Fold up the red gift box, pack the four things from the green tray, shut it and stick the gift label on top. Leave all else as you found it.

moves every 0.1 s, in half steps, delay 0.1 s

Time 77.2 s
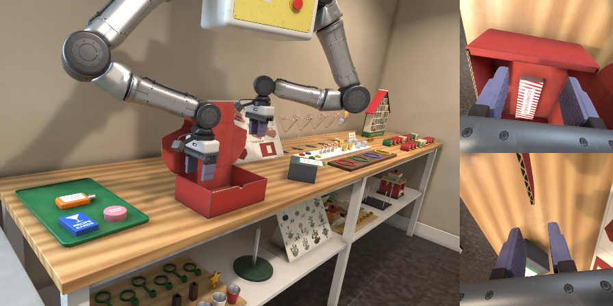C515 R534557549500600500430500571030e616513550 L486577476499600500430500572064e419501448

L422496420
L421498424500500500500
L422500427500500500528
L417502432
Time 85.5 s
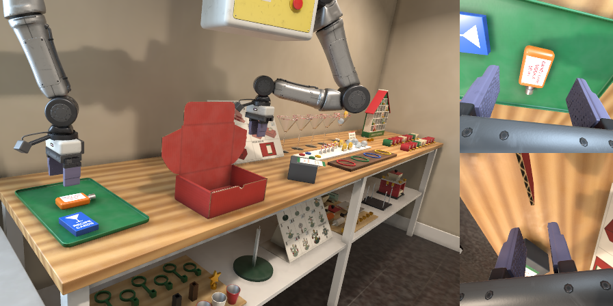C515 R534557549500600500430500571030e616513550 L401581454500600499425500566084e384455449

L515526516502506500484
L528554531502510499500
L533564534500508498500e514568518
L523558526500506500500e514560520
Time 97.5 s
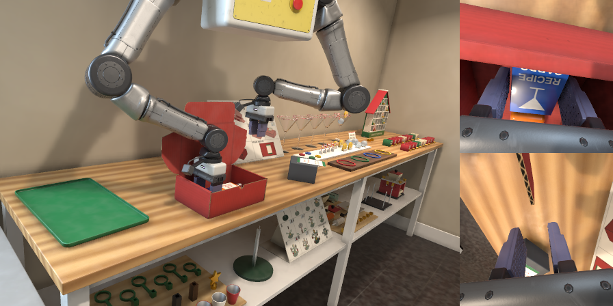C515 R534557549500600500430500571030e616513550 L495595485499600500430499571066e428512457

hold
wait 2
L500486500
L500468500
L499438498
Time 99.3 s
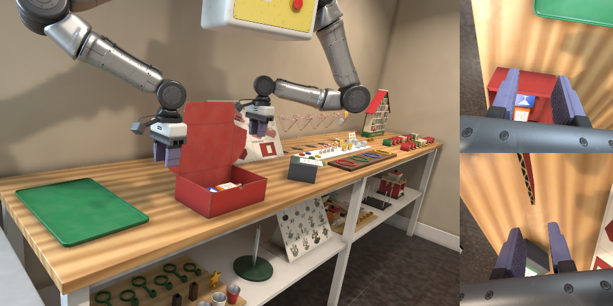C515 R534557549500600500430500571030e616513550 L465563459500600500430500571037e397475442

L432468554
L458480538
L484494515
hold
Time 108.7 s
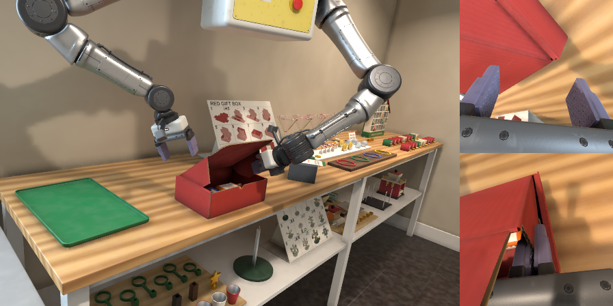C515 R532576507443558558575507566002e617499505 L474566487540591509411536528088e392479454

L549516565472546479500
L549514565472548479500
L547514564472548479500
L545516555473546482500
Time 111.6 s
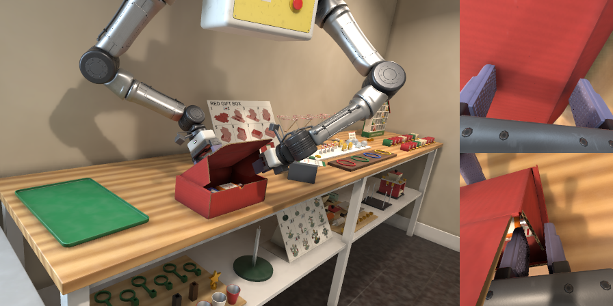C515 R535574504446563556573503568022e619496504 L498578504550573453449568552092e405506505

R520446433504498501500
R504442427506498501500
R497438425506498501500e496482474
R488440429506498501500e490492481
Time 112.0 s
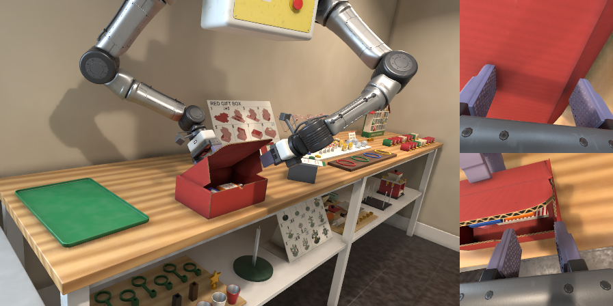C515 R539562489445561557572501569048e623489498 L498578504550573453449569552092e405506505

R479442438506498501500e485502486
R470452454e481506485
R461464473e478510487
R455472483e473516492
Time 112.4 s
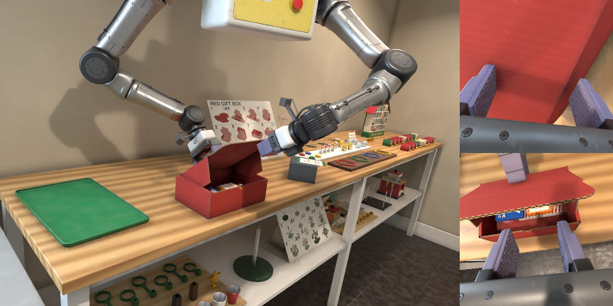C515 R534551477444559558571499570050e620488495 L498578504550573453449569552092e405506505

R452474487e472512487
R465482492
hold
hold
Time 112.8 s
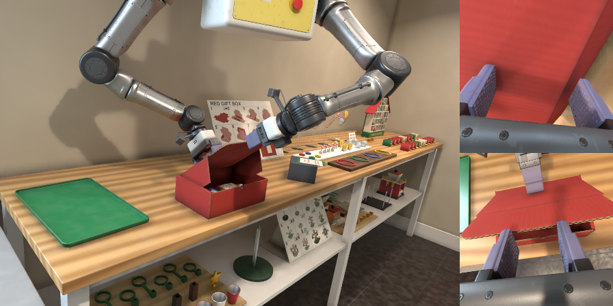C515 R526546475444559558571499570050e615490492 L498578503550573453449569552092e405506505

hold
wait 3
R500500502
hold
hold
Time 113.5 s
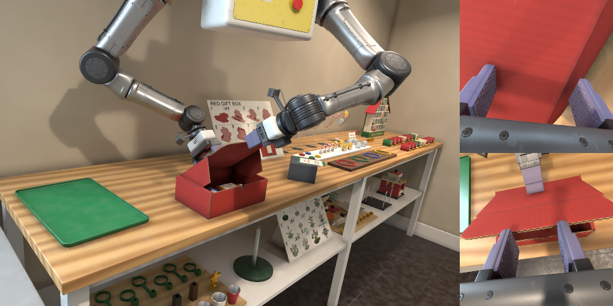C515 R526546475444559558571500570050e615490492 L498578503550573453449569552092e405506505

hold
R495506505503500505500 L502500499500502502500
R490512508506500508500 L503500497497504503500
R492518508
R497522503503500503500
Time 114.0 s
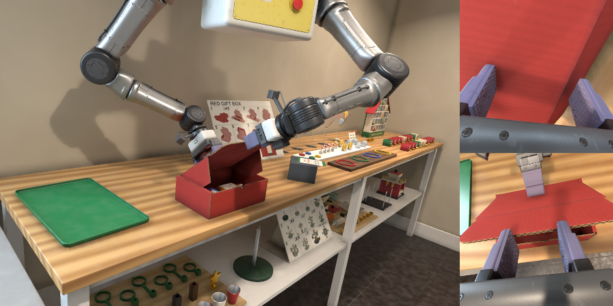C515 R525548476442556559571500570050e614492493 L498578503548573452449568552092e406506505

R500534502503500505500 L500500498502500500500
R504542499505500505500 L500502498503500503500
R505548497 L503502497
R500554500504500501500 L505502495501500502500
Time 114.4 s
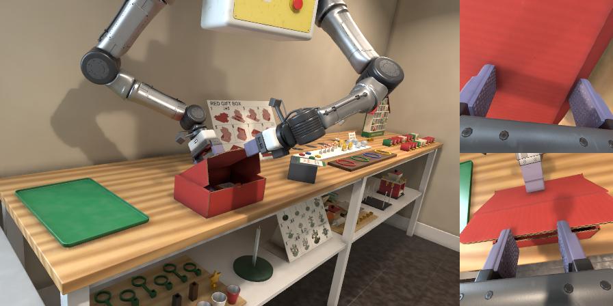C515 R526553475440553560571501570050e611495494 L498578503547574452448567553092e406506505

R492560508503500503500 L505502495501500502500
R486566517503500503500 L506500493502500500500
R478566526 L508500492500500498500
R473558529 L509500490499500498500
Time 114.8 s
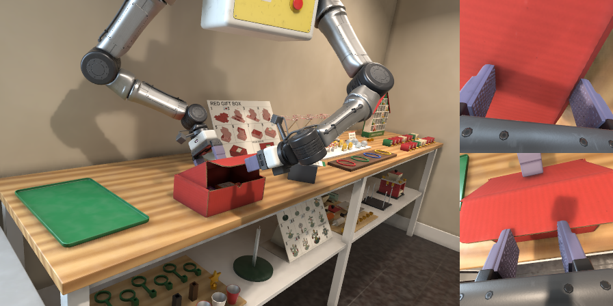C515 R527564473439550562571501570050e605500495 L497578504545577455445563555093e406507505

R470546530497500495500 L511502488500500500500
R473536529492500492500 L509506490
R476524525490500490500 L509508490501500502500
R481512520489500487500 L506508491503500503500
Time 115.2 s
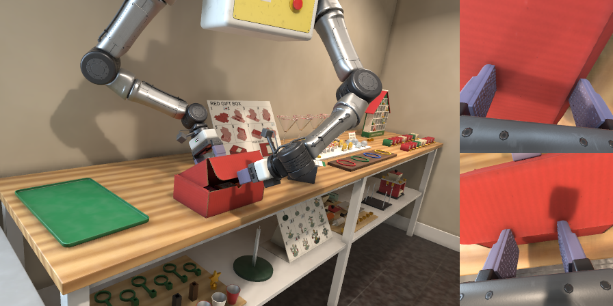C515 R523575478441554560571500570050e599504497 L498577504545577455446564555092e406507505

R486506515489502487500 L506508493505500505500
R487506513490502490500 L506508491507500506500
R490510510492500492500 L506510491512500511500
R494512507491500494500 L507510489515500516500
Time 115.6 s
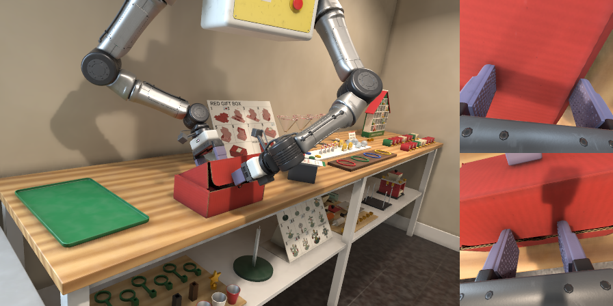C515 R519577481446563556571500570050e600504497 L498578503542580457444560557092e407507504

R500514502 L509512490517500516500
R500518502 L509512490517500516500
R500516502 L508512492518500519500
R500510500 L508514492518500519500
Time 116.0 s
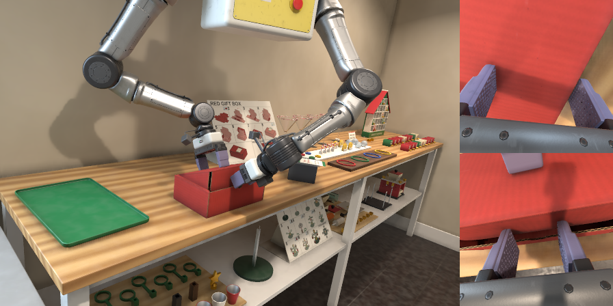C515 R520580481448567553571501570050e599504497 L499580503532589468438545564091e409510501

R508500492 L508514492519500517500
R519490482 L506514491518500519500
R534478469 L506514491518500519500
R545474455500500498500 L505514495518500519500
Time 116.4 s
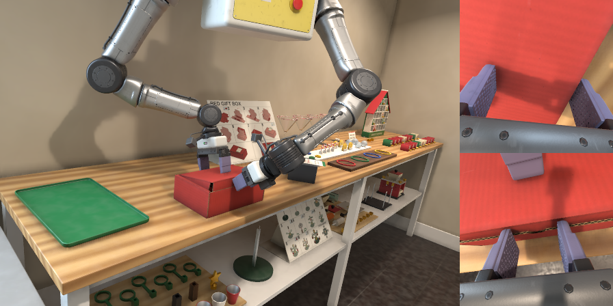C515 R522580479447566553571501570050e600504497 L500582502519596481432527569092e414513497

R532480466 L503512495517500516500
L501510496515500514500
L498508500e512506501
L498504500503500505500
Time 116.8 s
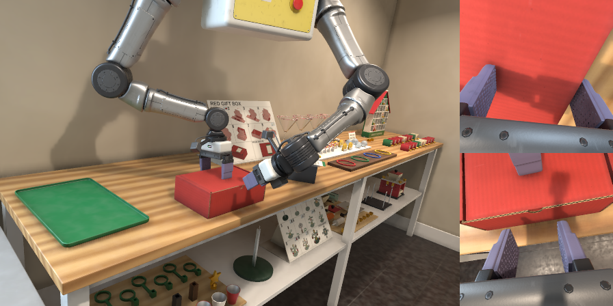C515 R528576473448567553571500570050e603501494 L500584501508599493430511571092e419516494

hold
hold
R532498532515490497476 L493484504499500498500
R562496561528478494500 L486460509495500495460
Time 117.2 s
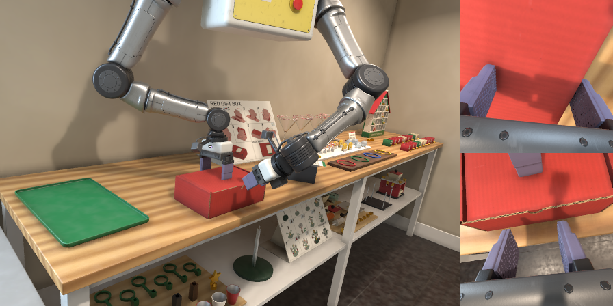C515 R528576473448567553571500570050e603501494 L500584501507600493430510571092e419516495

R578496580534474494500 L486442507499500498460
R575496577534474494500 L485436493505500505460
R573496574534474494500 L488432471512500511500e494496480
R575496575536474494500 L492432463515500516500e504500474
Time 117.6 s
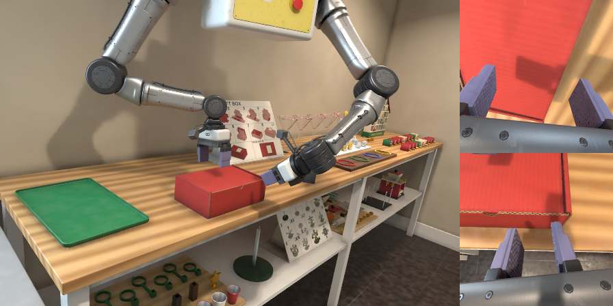C515 R542575487441557557558480579032e617500506 L497573502508599493430510571092e414513494

R575494575536474494500 L496456474510500510460e506502481
R573494574534474494500 L498484489503500505460
R571496576534476494500 L500500500501500502460
R574496572534476494500 L502502500500500500462
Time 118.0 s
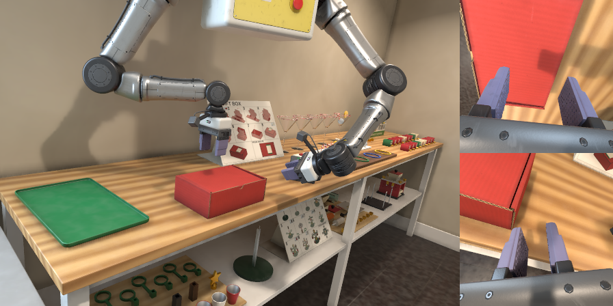C515 R558574503432545558540456581026e629497521 L496563496501600500430500571058e414513491

R574498572534474494500
R571500574534474494500e533478561 L498500501
R569500573534474494500e528478556
R567502573534474494500
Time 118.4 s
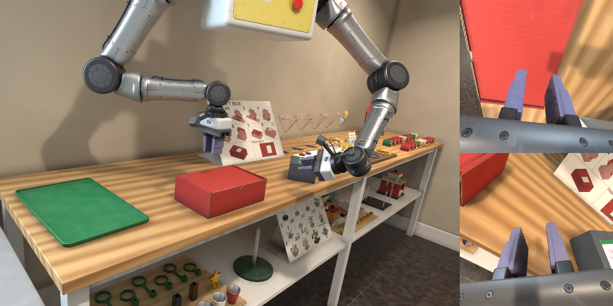C515 R574573519423534554522435573026e638493535 L496563496501600500430500571022e414513491

R566504577534474494500
R566506579534474494500
R566508577534476494500
R566510579534476494500
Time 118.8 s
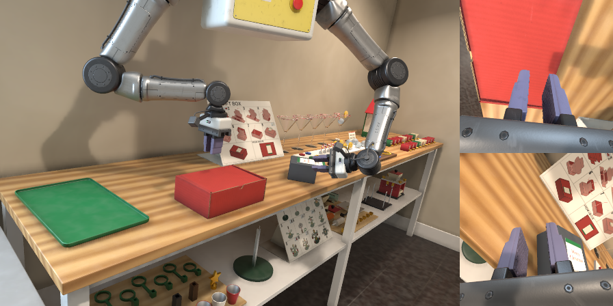C515 R589574535415526546505418556026e642489548 L496563496501600500430500571020e414513491

R564512580532474493500
R563514582532474493500
R562514580534474494500
R560516578534474494500
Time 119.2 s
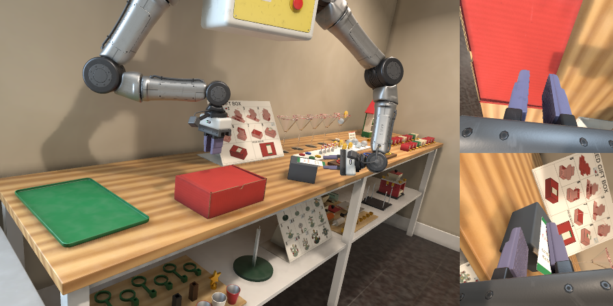C515 R603577552408520534492406534026e642488557 L496563496501600500430500571020e414513491

R562516580534476494500
R557514575532478495500
R535508545519486496500
R511504515
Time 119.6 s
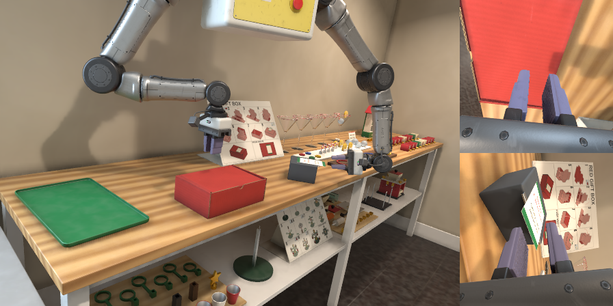C515 R617580569404517521484402507026e637494563 L496563496501600500430500571020e414513491

hold
hold
R470514503500500500497
R447524508502500500497e486512517
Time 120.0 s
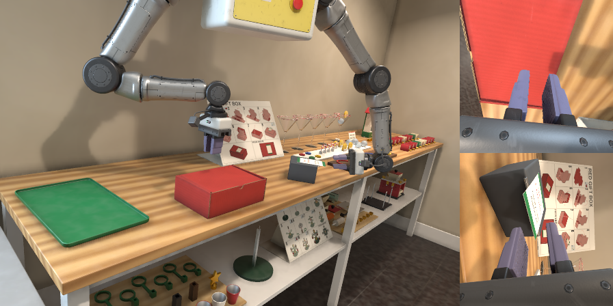C515 R618580571404517520483402504026e636495563 L496563496501600500430500571020e414513491

R440518511e489506522
R457506509e500496518
R476500505
R485502503
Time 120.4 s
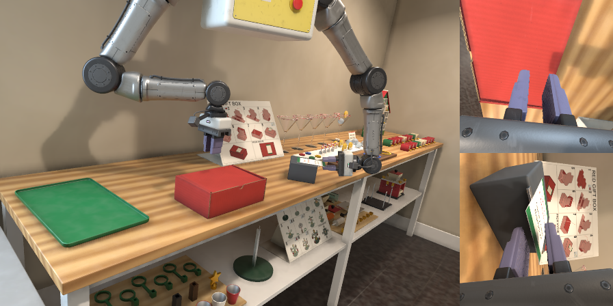C515 R608583573403517520483401503023e634496567 L496563496501600500430500571020e414513491

L500500500
hold
R500500500500500500477
hold
hold
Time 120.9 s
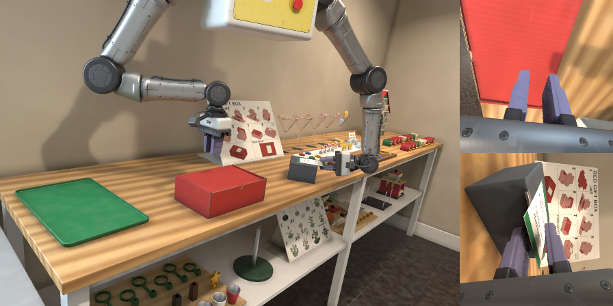C515 R606584573403517520483401503023e634496567 L496563496501600500430500571020e414513491

hold
hold
hold
hold
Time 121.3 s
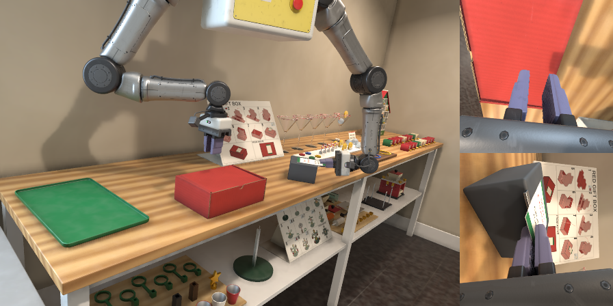C515 R605583573403516520484401503001e634495567 L496563496501600500430500571020e414513491

hold
R500492500
R500476500
R502456500
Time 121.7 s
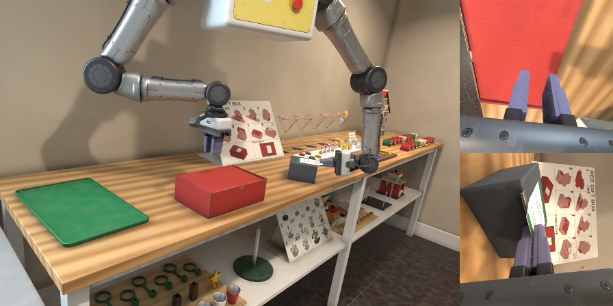C515 R605582573403516520484401503000e635495568 L496564496500600500430500571020e414513491

R502444499
R502438499
R500444500
R500464500
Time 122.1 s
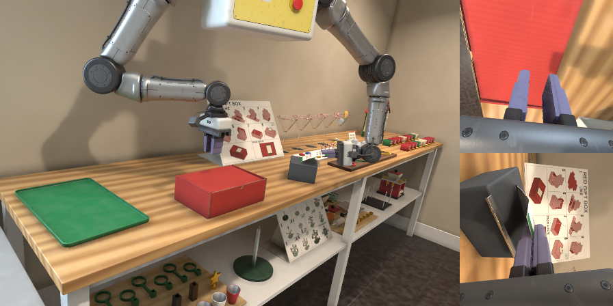C515 R606571573404517520483401503000e643482573 L496563496501600500430500571020e414513491

R500488500
hold
hold
R468500470500506500500
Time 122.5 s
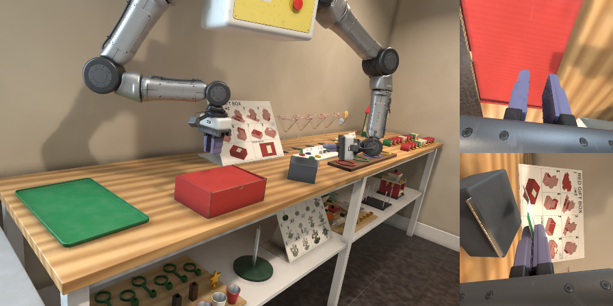C515 R605567573404517520483401503000e645478575 L496563496500600500430500571020e414513491

R436500440500512500500
R419502424498514501500
R420502428500514500500
R422500429500514500500
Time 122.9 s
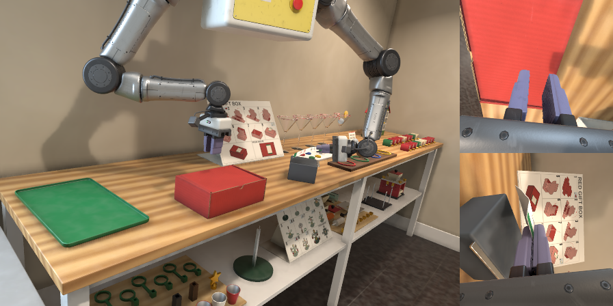C515 R594567563405517526484401505000e645480571 L496563496500600500430500571020e414513491

R422500427500514500500
R424500427500514500500
R422500427500514500500
R422500429498514500500
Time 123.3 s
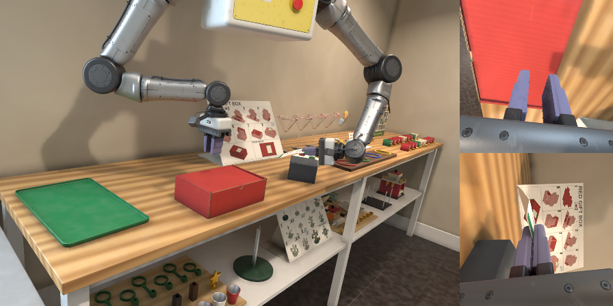C515 R577567548408517537484401506000e643487561 L496563496500600500430500571020e414513491

R422500429498514500500
R422500429500514500500
R424502427500514500500
R424502427500514500500
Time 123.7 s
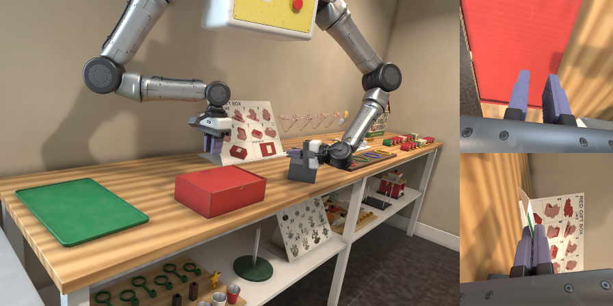C515 R560567533413517546485401508000e637495547 L496563496500600500430500571020e414513491

R422500427500514500500
R422500429500514500500
R422500429500514500500
R424500429500514500500
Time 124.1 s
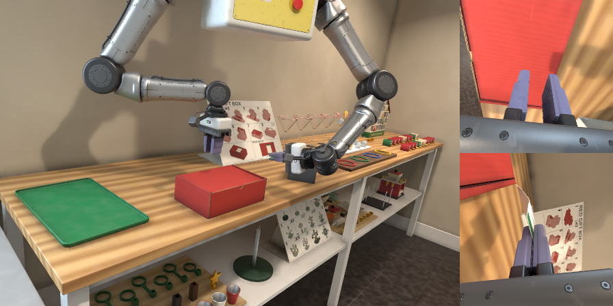C515 R544567517419517555486401510000e626503530 L496563496500600500430500571020e414513491

R424500427500514500500e428518414
R422500429498514500500
R422500429498514500500
R424502429500514500500
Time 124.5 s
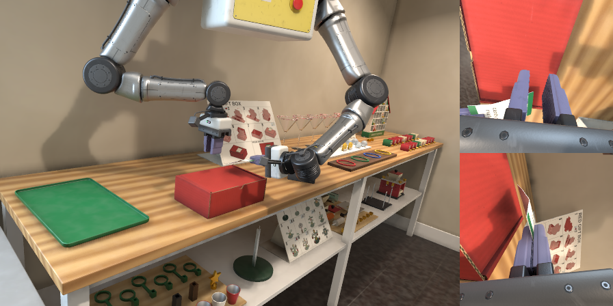C515 R527567502425517564487401511000e611507512 L496563496500600500430500571020e414513491

R433508435500512500500
R456522459500508500500
R483534484
R500538498
